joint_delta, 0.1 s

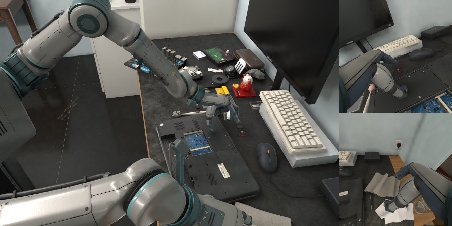R joints 106 7 75 50 -64 -55 67, 720 84 200, -1 44 -90, 100 3 1, 76, tips 15 2 122, 24 93 122, 7 93 123, -9 31 78, -19 32 70. L joints 134 16 -28 97 -40 27 51, 612 481 58, 40 -11 -91, -73 -64 -25, 73, tips 18 -5 121, 24 -92 122, 6 -93 123, -8 -31 79, -18 -32 70. Torso joints 676. Camera 736 -169 691, -34 65 -67, 89 46 -1

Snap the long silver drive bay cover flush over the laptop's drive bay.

R491482506468509492484501t500500500m500500500r500499499l500500500 L453482496486535532484505t494505502i500500500r500500500l500500501 T499
